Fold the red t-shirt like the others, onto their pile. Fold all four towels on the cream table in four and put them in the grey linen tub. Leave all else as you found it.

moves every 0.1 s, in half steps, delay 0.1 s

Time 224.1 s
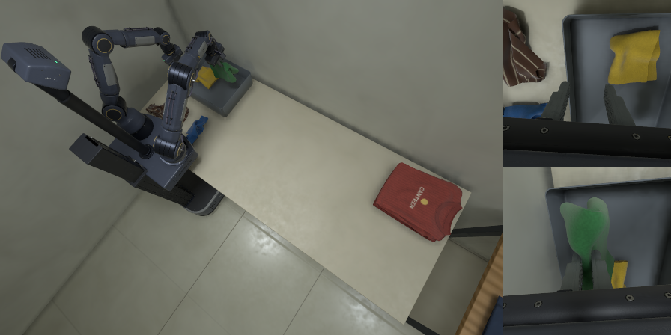C572 R421771494514597520445525420011e402690408 L353777496500600500567500574044e310673448

R510524560512500492500e496542542 L471484428500516502500
R514528546512500492500 L473484430500514500500
R516534536512500494500 L473486434498512500500
R514548526512500494500 L478488440498510502500
R516564522512500492500 L482488444500510502500
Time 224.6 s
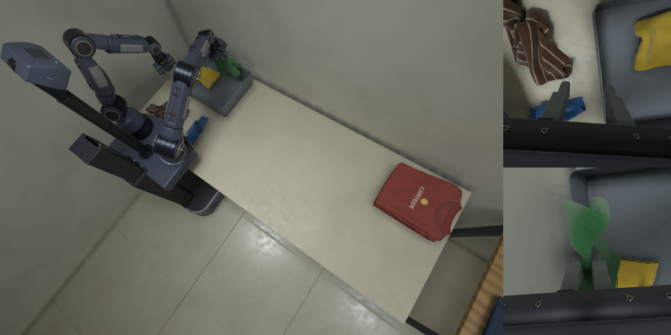C572 R425779508520594528447535423011e401700418 L345773479500600500576500565044e298666439

R512568516512500492500 L486490450500508500500
R508564510510500494500 L490492456500506500500
R506554504508500494500 L492494466500506500500
R504542502506500496500 L494496474
R500522500 L496498484498502500500
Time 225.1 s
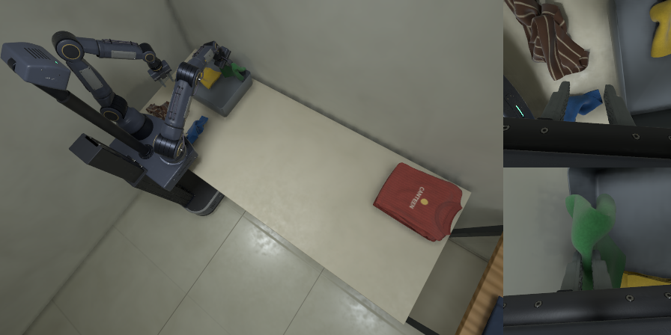C572 R428796513525590536449544426011e401707423 L342771467500600501581500559044e289664434

hold
R500498498502500498500
hold
hold
hold
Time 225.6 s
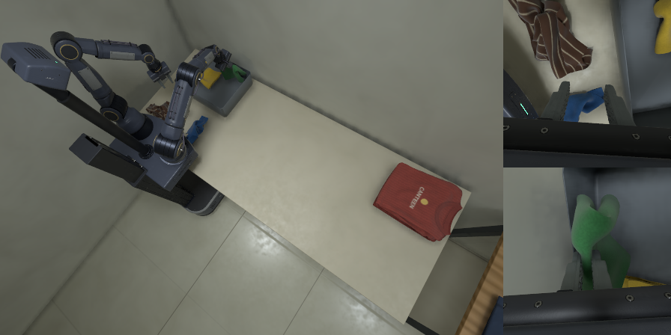C572 R428799513526589537449545427011e401708424 L341771465500600500581500558044e288664433

hold
hold
R502498498
hold
hold
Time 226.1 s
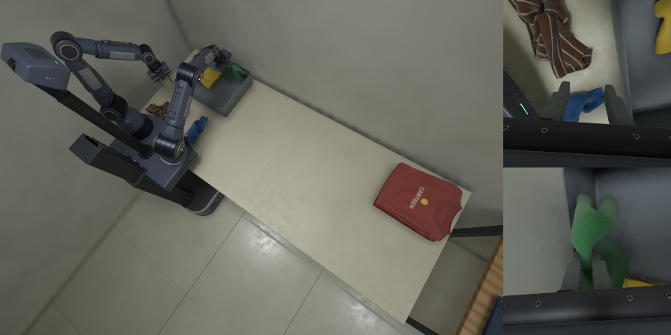C572 R428799513526589537449545427011e401708424 L341771465500600500581500558044e288664434

hold
hold
hold
hold
hold
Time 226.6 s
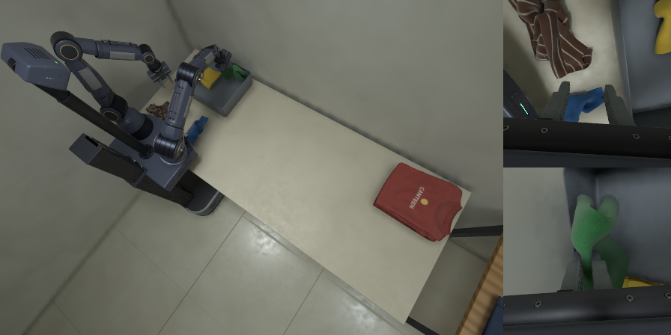C572 R428799513526589537449545427011e401708424 L341771465500600500581500558044e288664434

hold
R498504498
R496510496502500498500
R494516494504498498500
R494520492506498498500
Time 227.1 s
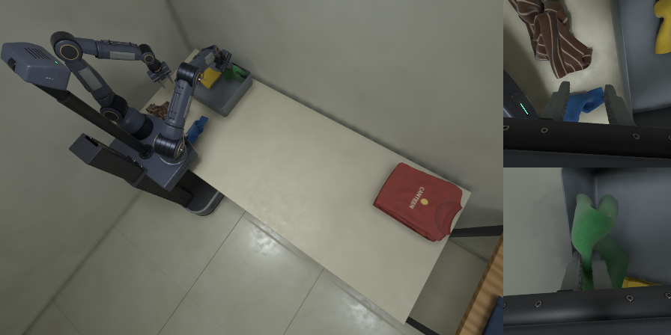C572 R428800513526589537449545427011e400708424 L341771465500600500581500558044e288664434

R492524490506500498500
R490528488504500496500
R488530486504500496500
R488528484504500496500
R488526482504500498500
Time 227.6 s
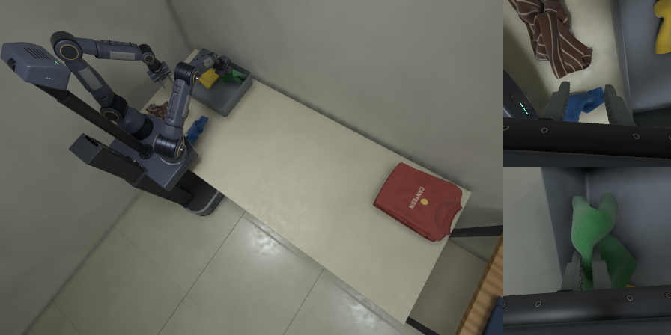C572 R426808510528587540451549428011e397708425 L341771465500600500581500558044e288664434

R486526478
R486524476502500498500
R484524476
R482522474502500498500
R482522472
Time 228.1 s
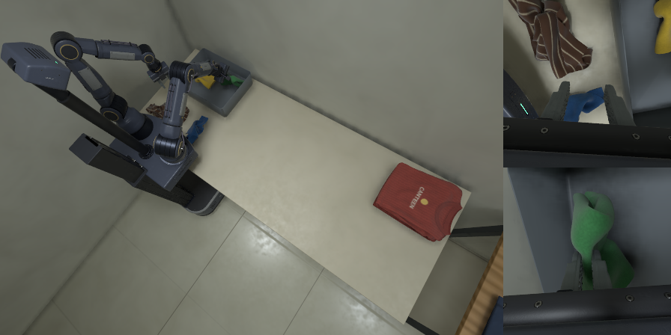C572 R422815505529586542451551429011e392708427 L341771465500600500581500558044e289664434

R482522472
R484522474502500500500
R484522474
R484522474
R482520474
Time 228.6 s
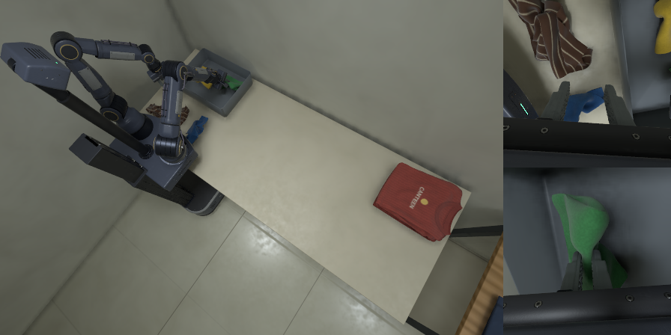C572 R418821498529586542451551429011e383708430 L341771465500600500581500558044e289664434

R482520474
R484520472
R484518474
R484516478
R486514480
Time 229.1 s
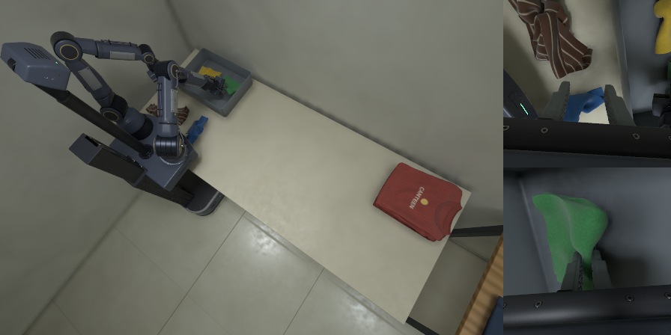C572 R413827492529586542451551429011e373710432 L341771465500600500581500558044e289664434

R490512482
R492508488
R498502492
hold
hold
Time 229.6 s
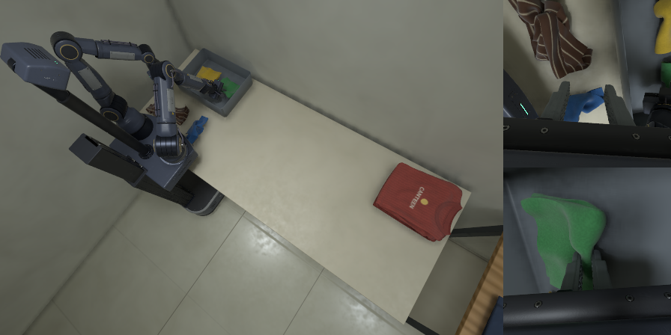C572 R411830488529586543451552430011e368712434 L341771465500600500581500558044e289664434

hold
R498496498500500500533
R498494496
R498492494496500502500
R496490494494500504500
R494490490490500506500
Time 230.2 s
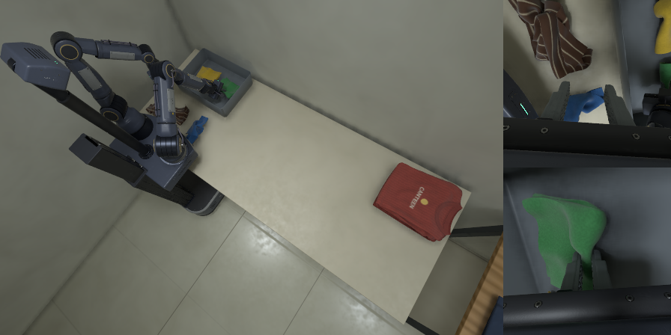C572 R410829488528587541451550429011e370710433 L341771465500600500581500558044e289664434

R490490484486500510500
R490488480482500512500
R488482480478500514500e584486471
R488470484474500516500
R486456490474500518500
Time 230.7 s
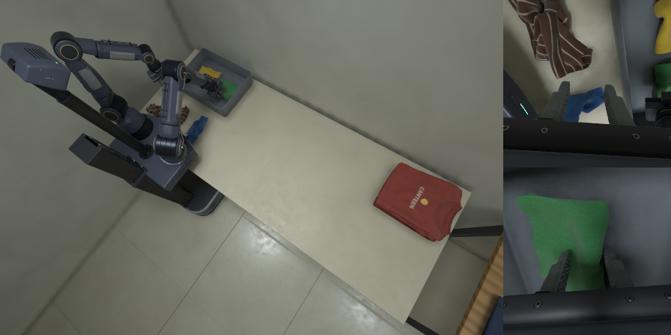C572 R408826484520594528447535423044e387704427 L341771465500600500581500558044e289664434

R488438502474500518500
R488424512476500518500
R488414522480500516500
R486410526484500512500
R484406528486500508500
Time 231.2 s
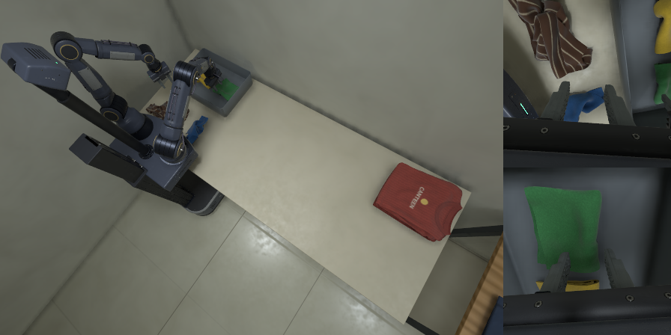C572 R405809486505600507444509418044e400702420 L341771465500600500581500558044e288664434

R482412524490500506500
R482428518
R486446510e494492498
R492470504
hold
